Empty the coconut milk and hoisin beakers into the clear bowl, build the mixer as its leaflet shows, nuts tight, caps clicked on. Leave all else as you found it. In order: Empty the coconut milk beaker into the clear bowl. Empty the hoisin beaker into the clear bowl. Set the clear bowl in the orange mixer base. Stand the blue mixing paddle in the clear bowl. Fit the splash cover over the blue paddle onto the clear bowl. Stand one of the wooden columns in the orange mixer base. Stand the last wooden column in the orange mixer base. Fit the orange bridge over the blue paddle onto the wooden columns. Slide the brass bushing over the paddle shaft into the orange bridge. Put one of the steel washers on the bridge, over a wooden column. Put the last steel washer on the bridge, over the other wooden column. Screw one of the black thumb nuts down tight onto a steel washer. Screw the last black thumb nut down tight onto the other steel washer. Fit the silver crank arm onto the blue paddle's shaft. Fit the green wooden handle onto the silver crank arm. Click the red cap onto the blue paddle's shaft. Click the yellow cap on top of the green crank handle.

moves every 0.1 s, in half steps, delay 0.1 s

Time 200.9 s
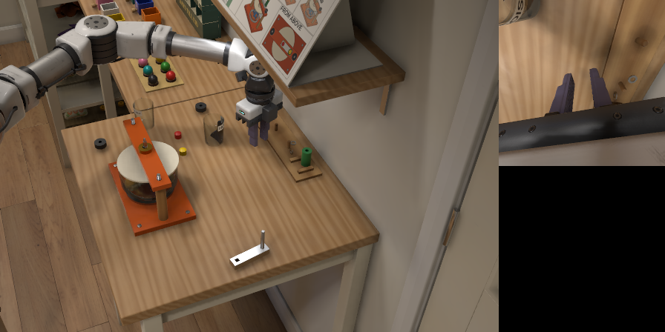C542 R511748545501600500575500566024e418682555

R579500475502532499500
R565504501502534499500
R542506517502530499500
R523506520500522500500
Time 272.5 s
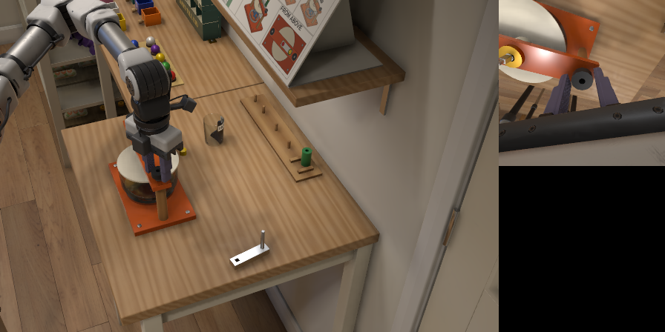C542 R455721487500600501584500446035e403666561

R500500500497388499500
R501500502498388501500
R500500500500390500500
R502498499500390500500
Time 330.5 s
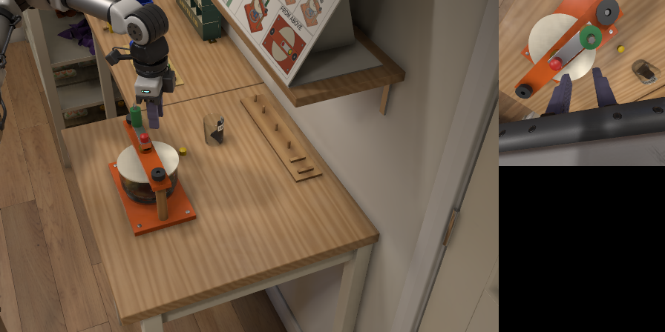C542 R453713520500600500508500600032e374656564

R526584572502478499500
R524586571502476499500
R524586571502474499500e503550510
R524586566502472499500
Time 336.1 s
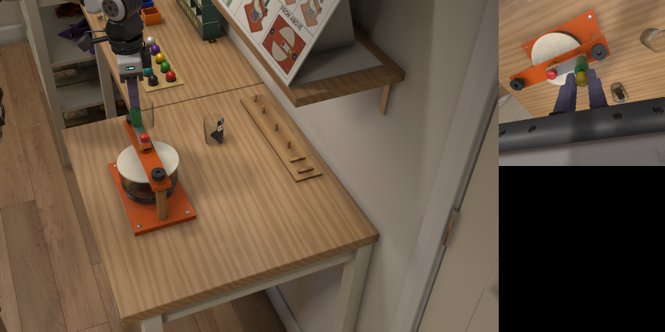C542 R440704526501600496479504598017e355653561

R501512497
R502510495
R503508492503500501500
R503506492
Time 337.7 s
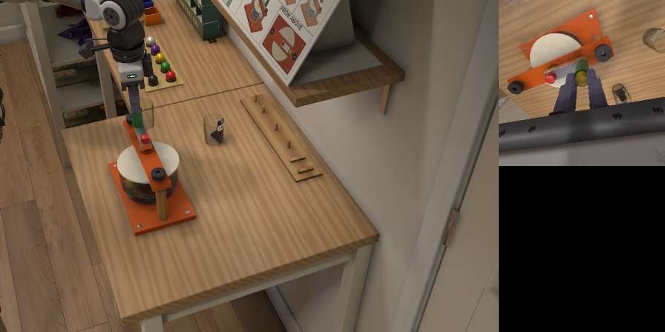C542 R440707524501600498479503598017e357653561

hold
hold
hold
hold
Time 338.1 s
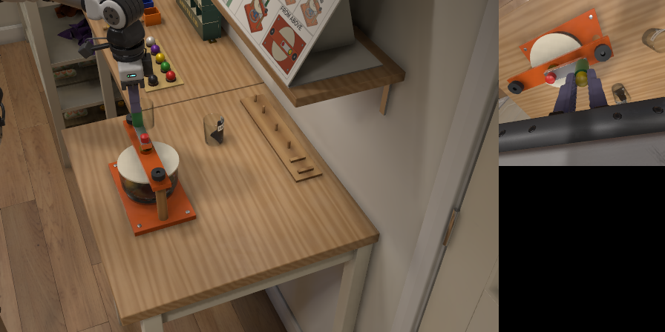C542 R440707524501600498479502598017e357652561

R498502501497500499500
R499506503
R499504503497500499500
R500502500
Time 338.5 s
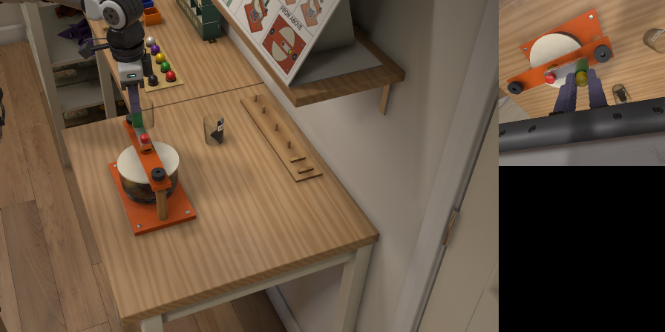C542 R440708525501600497479504598017e357653562

hold
hold
R500498500500500500515
hold
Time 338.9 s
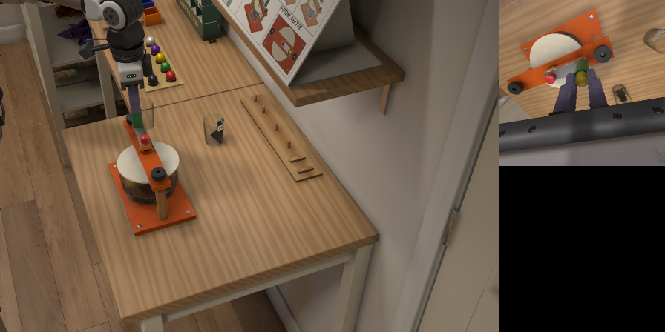C542 R440708524501600496479504598017e356654562

hold
hold
hold
hold
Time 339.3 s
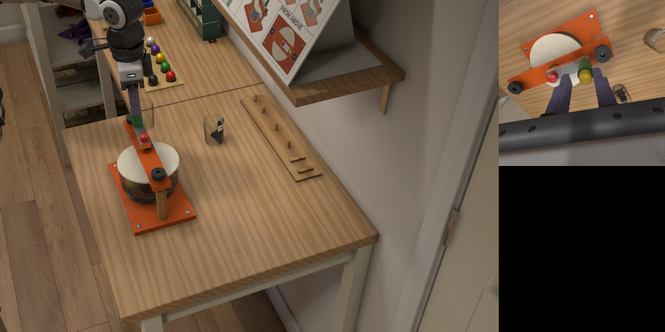C542 R440707524501600496479504598032e356654562

hold
hold
R499488498
R497474495
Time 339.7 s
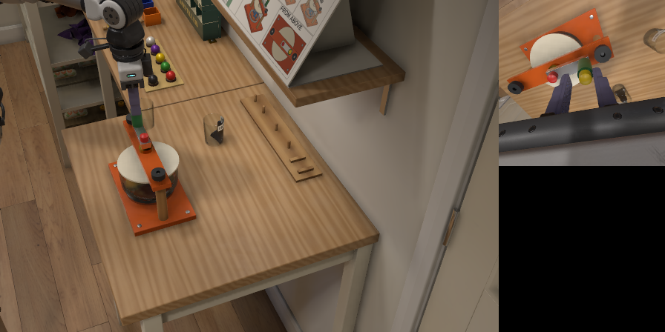C542 R440707524501600496479504598032e356654562

R489460477
R481452456499502498500
R469450433
R460452419e500472487
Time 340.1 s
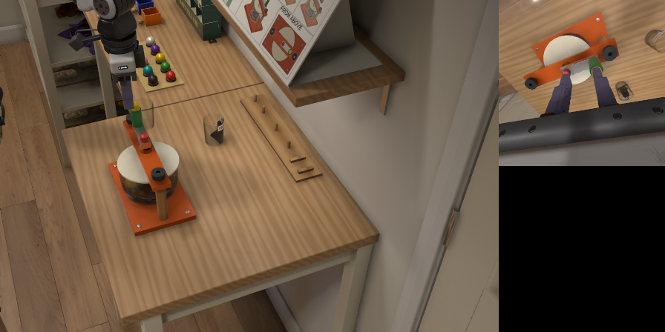C542 R437698518502600496479504598032e356650560

R461458421e516496501
R467466434e523504506
R479478452e517498503
R486488471
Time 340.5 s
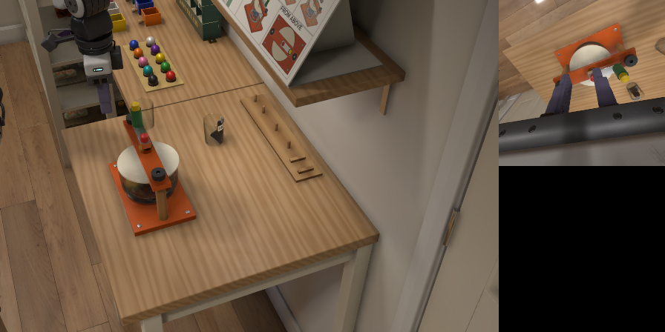C542 R429690503502600497479504598032e357647559

R493494486
hold
hold
hold
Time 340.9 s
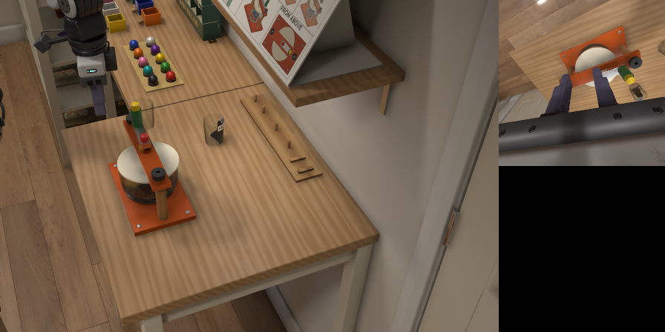C542 R428689501502600496479504598032e358646559

hold
hold
hold
hold
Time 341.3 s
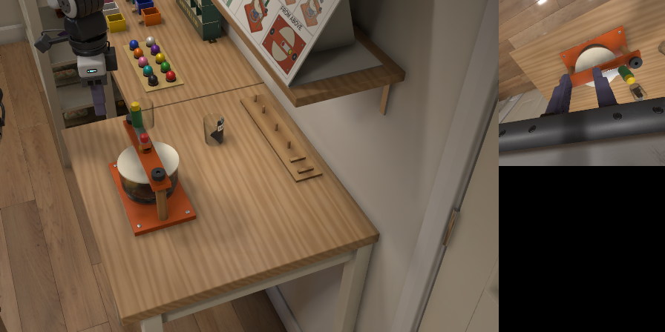C542 R428689501502600496479504598032e358646559

hold
hold
hold
hold
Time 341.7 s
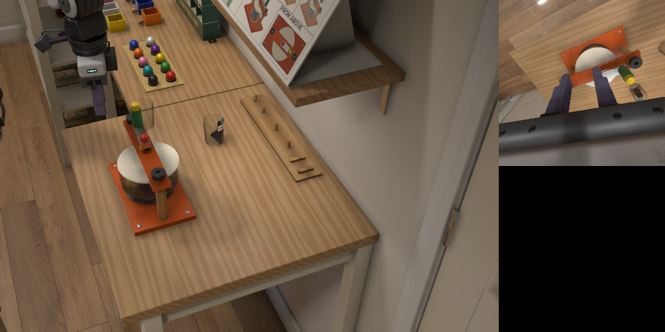C542 R428689501502600496479504598032e358646559

hold
hold
hold
hold
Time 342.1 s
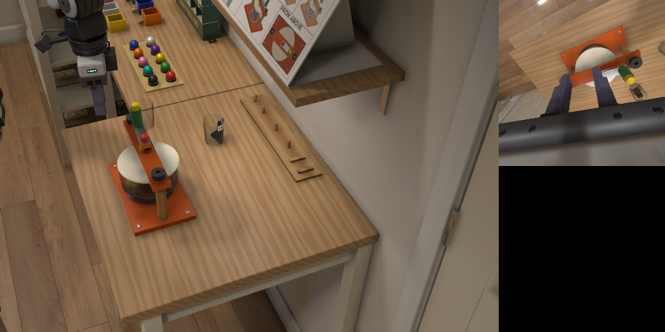C542 R428689501502600496479504598032e358646559

hold
hold
hold
hold
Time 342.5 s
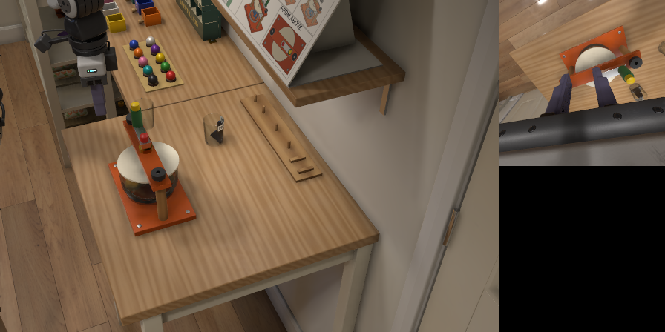C542 R428689501502600496479504598032e358646559

done
